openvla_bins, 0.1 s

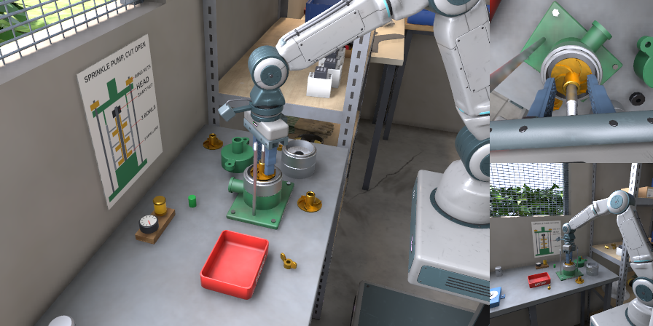R 42 1 920, -1 83 56, -45 -51 73, 40. Base. Camera 629, 1 -83 -56

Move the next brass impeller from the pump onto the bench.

128 128 128 128 128 128 1 128 128 128
